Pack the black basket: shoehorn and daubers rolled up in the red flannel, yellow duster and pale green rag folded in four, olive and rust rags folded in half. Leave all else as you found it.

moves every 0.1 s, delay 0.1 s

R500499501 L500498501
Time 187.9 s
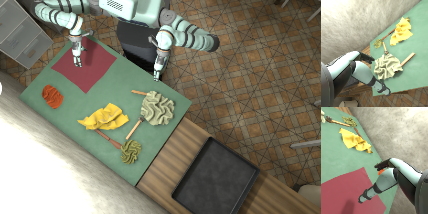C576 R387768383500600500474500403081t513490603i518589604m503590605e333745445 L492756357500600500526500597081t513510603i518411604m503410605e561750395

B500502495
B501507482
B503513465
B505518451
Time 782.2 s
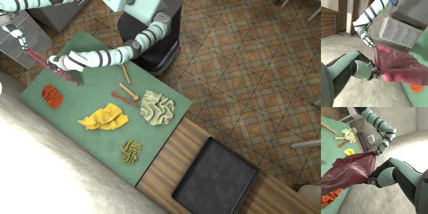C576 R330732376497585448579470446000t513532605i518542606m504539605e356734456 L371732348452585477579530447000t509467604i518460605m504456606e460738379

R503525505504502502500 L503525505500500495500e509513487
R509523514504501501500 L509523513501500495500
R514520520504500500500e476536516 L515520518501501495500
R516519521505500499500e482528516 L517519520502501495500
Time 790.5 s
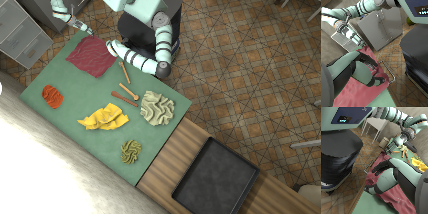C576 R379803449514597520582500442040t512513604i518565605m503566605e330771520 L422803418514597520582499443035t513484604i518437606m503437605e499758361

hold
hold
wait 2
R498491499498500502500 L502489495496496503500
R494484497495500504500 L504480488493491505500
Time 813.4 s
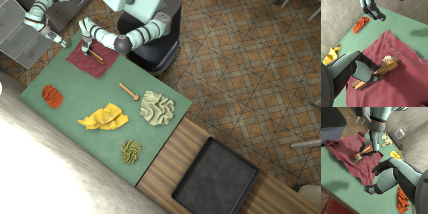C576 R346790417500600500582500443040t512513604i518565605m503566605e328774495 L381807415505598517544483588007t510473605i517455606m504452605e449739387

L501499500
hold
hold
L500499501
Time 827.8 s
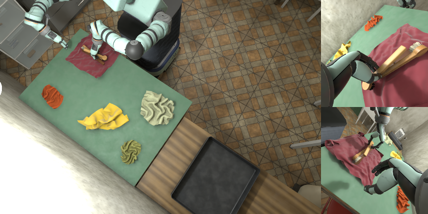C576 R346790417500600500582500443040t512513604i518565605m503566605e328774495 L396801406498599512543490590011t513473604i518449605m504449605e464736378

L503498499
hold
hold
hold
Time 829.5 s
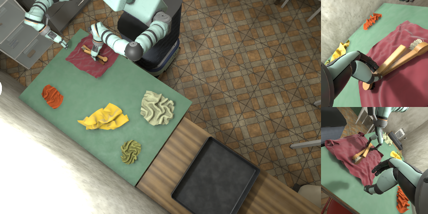C576 R346790417500600500582500443040t512513604i518565605m503566605e328774495 L395805405498599512543490590014t513475604i518448605m504448605e463738377

Lt500502500i500498500m500498500
Lt500505500i500494500m500494500
Lt500509500i500491500m500491500
Lt500507500m500492500
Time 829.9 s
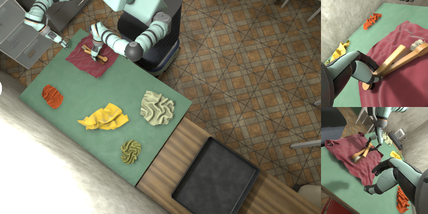C576 R346790417500600500582500443040t512513604i518565605m503566605e328774495 L395805405498599512543490590021t513478604i518444605m504444605e463738377

hold
hold
hold
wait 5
L502494500
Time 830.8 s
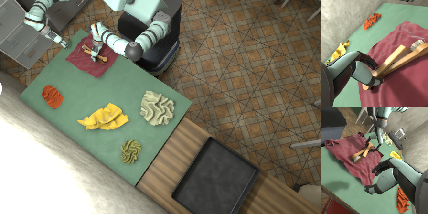C576 R346790417500600500582500443040t512513604i518565605m503566605e328774495 L395805405498599512543490590033t513484604i518438605m504438605e463738377

L502489501
L501485501
L501483500
L501482500
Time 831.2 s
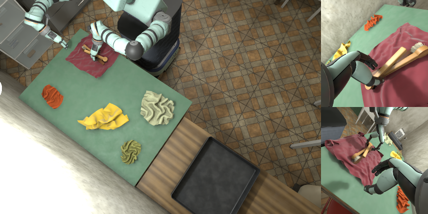C576 R346790417500600500582500443040t512513604i518565605m503566605e328774495 L395801406498599512543490590033t513484604i518438605m504438605e465735378

L501483501
L501489501
L502495501
hold
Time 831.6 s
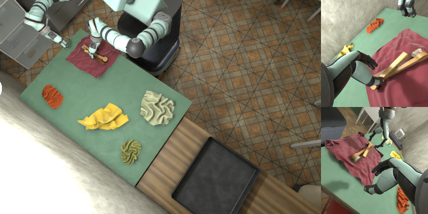C576 R346790417500600500582500443040t512513604i518565605m503566605e328774495 L395795406498599512543490590033t513484604i518438605m504438605e466732379

hold
R501500497 L502493491498506498500t500503500i500497500m499497500
R501501494 L502487483496512497500t500505500i500495500m499495500
R501502492 L502488481495514498500t500505500
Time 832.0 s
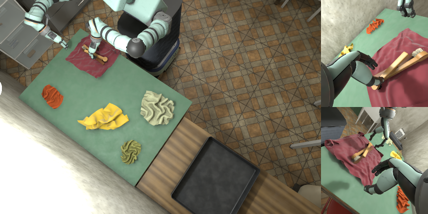C576 R346791416501600500582500443040t512513604i518565605m503566605e328774494 L396794403501600510548491587036t513485604i518436605m504436605e469733377

R501502492 L503491483496515499500m500497500
R501502495 L503494487498516500500
R501500497 L502496490499516500500
R501500498 L502497491499516501500
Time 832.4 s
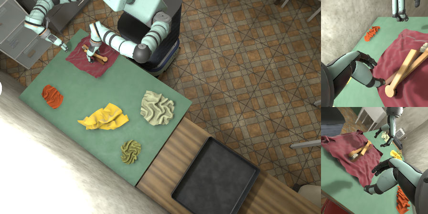C576 R345792413501600500582500443040t512513604i518565605m503566605e329775491 L396791396504600505567494574043t513489604i518433605m503432605e475739371

R501500498 L502498491500516501500
R502500498 L503498491500516501500
R502500497 L502498491500516501500
R501500497 L502499491500517501500
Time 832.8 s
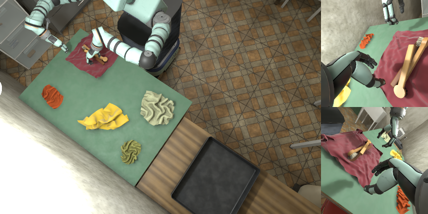C576 R346793412500600500582500443040t512513604i518565605m503566605e329776490 L397790392504600503584495555043t513489604i518433605m503432605e482746367

R501500498 L502499491500517502500
R501500498 L502498490500516502500
R502501497 L503498490499516501500
R502501497 L503499491499516501500
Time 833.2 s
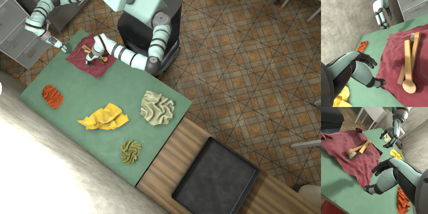C576 R346794411500600500582500443040t512513604i518565605m503566605e329776489 L397790387503600502595497532043t513489604i518433605m503432605e487752364

R501500497 L502499491500516501500
R501500497 L502498491500516501500
R501500498 L502498491500516501500
R501500498 L502499491500516501500
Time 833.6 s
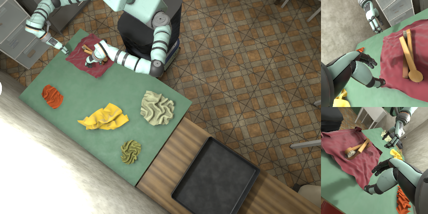C576 R346795409500600500582500443040t512513604i518565605m503566605e330777488 L398790383502600501600498507043t513489604i518433605m503432605e491758362

R502500498 L502499491500516501500
R502500498 L502499491499517501500
R501500498 L502499492499517501500
R501500498 L502499493500516501500
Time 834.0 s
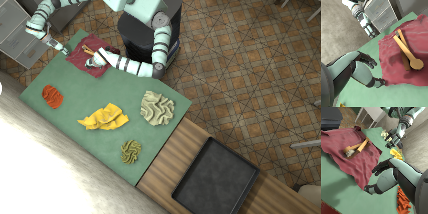C576 R346796408500600500582500443040t512513604i518565605m503566605e330777486 L398790378501600500598499482044t513489604i518433605m503432605e491762361

R502501498 L502499493500516501500
R503502496 L503500493499516500500
R503504494 L504500492499516500500
R504504494 L504501493500516500500
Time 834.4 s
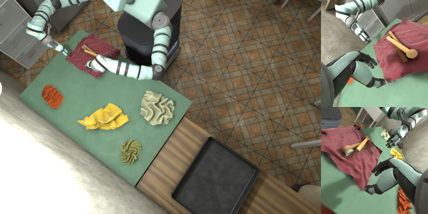C576 R346797406500600500582500443040t512513604i518565605m503566605e330779485 L399791375500600499591500458044t513489604i518433605m503432605e490766361

R504504496 L503501495500515500500
R503502498 L502500498500509500500
L502499500500503500500
hold
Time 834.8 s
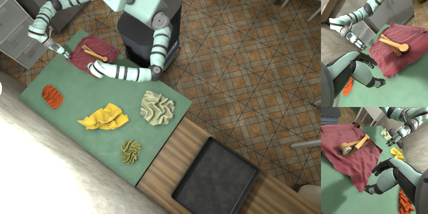C576 R347799404500600500582500443040t512513604i518565605m503566605e331780483 L400792373499600500582500443044t513489604i518433605m503432605e488768361

hold
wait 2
L500499501
hold
hold
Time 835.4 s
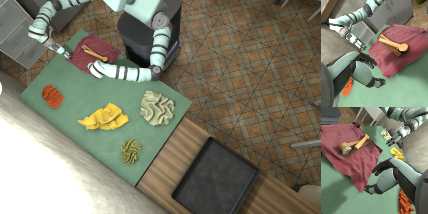C576 R347799404500600500582500443040t512513604i518565605m503566605e331780483 L400792373500600500582500443044t513489604i518433605m503432605e488768361

hold
R502502499 L499507501
R504507498 L496515501
R505510497 L494518501
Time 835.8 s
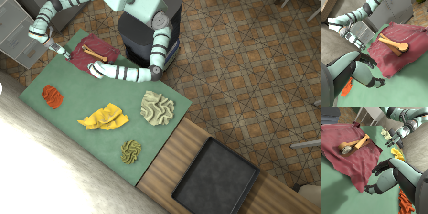C576 R348801404500600500582500443040t512513604i518565605m503566605e331781483 L399795373500600500582500443044t513489604i518433605m503432605e487770361

R505510497 L495517501
R505509498 L496518501
R503510499 L497517501
R502511500 L499516501
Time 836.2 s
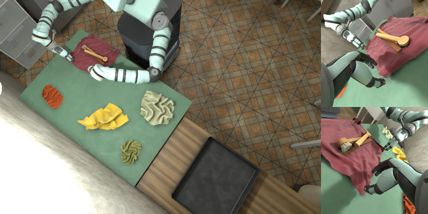C576 R350806402500600500582500443040t512513604i518565605m503566605e331784483 L396804373500600500582500443044t513489604i518433605m503432605e485775362

R502510501 L500514501
R501508501 L501511501
R501506501 L501507501
R501502500
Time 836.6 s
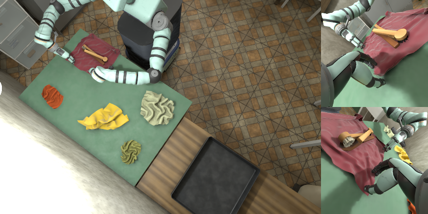C576 R350810402500600500582500443040t512512604i518565605m503566605e332786483 L396809373500600500582500443044t513489604i518433605m503432605e486778362

L501500500
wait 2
Rt501501500
hold
Rt501502500i500501500m501500501
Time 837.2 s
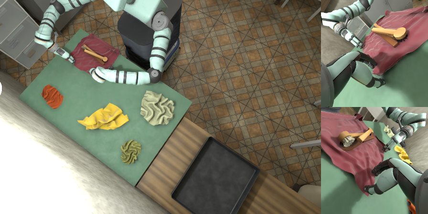C576 R350810402500600500582500443040t513512604i518565605m503566605e332786483 L396810373499600500582500443044t513489604i518433605m503432605e486779362

Rt500504500i500497500m500497500 Lt500495500i500504500m500504500
R502501500t500505500i500495500m500496500 L501498500t500494500i500505500m500505500
R503501500m500495500 Lm500505500
R503501499t500505500i500495500 L502498500t500495500i500504500m500505500
Ri500496500m500496500 Lt500496500i500504500m500505500
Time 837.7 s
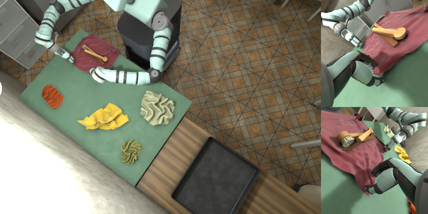C576 R350810402500600500582500443034t512514604i518561605m503561605e332786483 L397810373499600500582500443033t513483605i518438605m503438605e486778362

R502501499t500505500i500496500m500496500 L502499500t500496500i500504500m500505500
R503501499t500505500i500495500m500496500 L502499499t500496500i500504500m500505500
R503501499t500506500m500496500 Lt500496500i500504500m500505500
R503501499i500495500m500496500 Lt500496500i500504500m500505500
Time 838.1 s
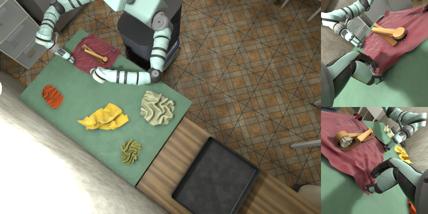C576 R351810401500600500582500443028t512516605i518556605m503557605e332786482 L397810373499600500582500443022t513479605i518443605m503444605e487779362

Rt501507500i500495500m500496500 L502498500t500495500i500504500m500505500
R503501499i500495500m500496500 Li500504500m500505500
Rt501507500i500495500m500496501 L502499500t500495500i500504500m500505500
R503502499t500508499i500495500m500496500 Lt500495500i500504500m500505500
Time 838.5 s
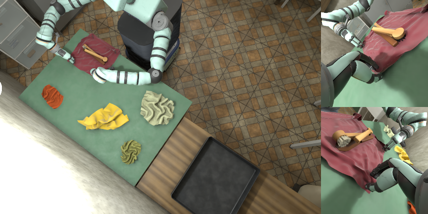C576 R352810401500600500582500443020t512519605i518551606m504552605e332786481 L398810372499600500582500443012t513474605i518448605m503450605e487779362

Rt500503499i500494500m500495500 Lt500495500i500504500m500506500
Ri500494500m500495500 Lt500495500i500504500m500506500
Ri500494500m500495500 Lt500495500i500504500m500506500
Ri500493499m500495500 L500498500t500495500i500505500m500506500
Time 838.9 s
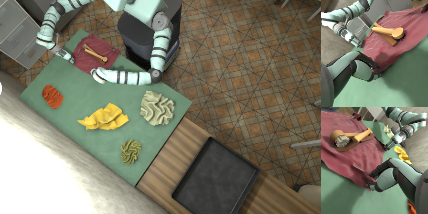C576 R353810400500600500582500443011t512522604i518546606m504546605e332786481 L398810372499600500582500443001t513468605i518452605m503457606e487779361

Ri500493498m500495500 Lt500495500i500505500m500506499
Ri500494498m500495500 Lt500494500i500505500
Rt501504500m500499500 Lt500492499i500506499
Rt502517496i498491496m500496497 Lt500496498i500507498m501504498
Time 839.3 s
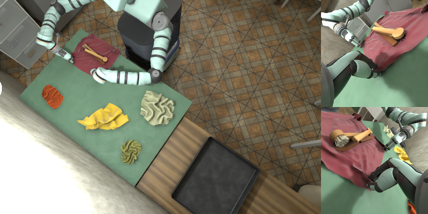C576 R353810400500600500582499443005t512523604i518539604m503542605e332787481 L398810372499600500582500443000t513467606i518456606m503458607e487778362

Rt503529489i497484491m501492495 Lt501483495i499510497m501507497
Rt504532485i498480488m501489494 Lt503470488i497517492m502511494
R500501501 Lt505459478i496523487m502515491
Rt504531484i497479487 Lt506459478i496523487
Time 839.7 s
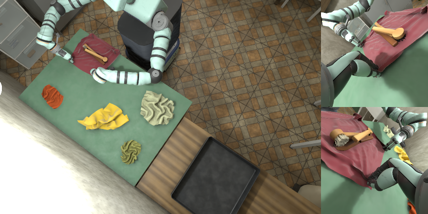C576 R353810400500600500582500443000t513528604i517538604m504538603e332787481 L398810372499600500582500443000t511464605i518460605m501459607e487778362

Rt504531484m501491496
Rt504532484
Rm501491496
Rt504533483m501491495
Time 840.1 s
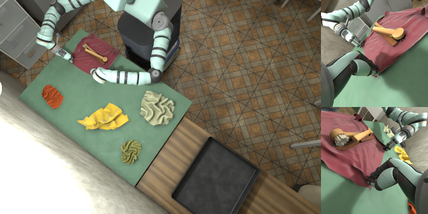C576 R353810400500600500582500443000t513528604i518538604m503537603e332787481 L397809372499600500582500443000t510462605i518460605m502458607e487778362

hold
hold
hold
R500500501
R500499501
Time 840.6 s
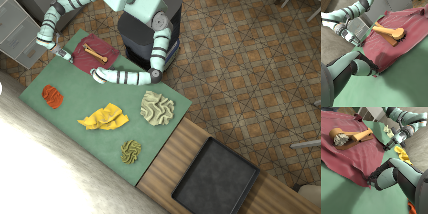C576 R353810400500600500582500443000t513529604i518538604m504537604e332787481 L398810372499600500582500443000t510463605i518460605m502458607e487778362

R500498501
R500497501
Rm501490494 L501498501
L501498500
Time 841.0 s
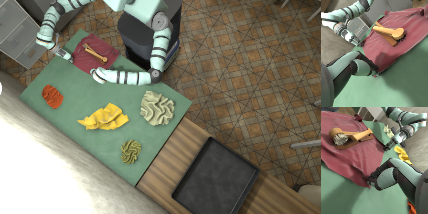C576 R352810400500600500582500443000t513529604i518538604m504537604e332786481 L397810372499600500582500443000t510463605i518460605m502458607e487778361

R499498499 L499498497
R496497498 L497498494
R494497496t504533483m501491495 L496498492
R493498494 L495498490
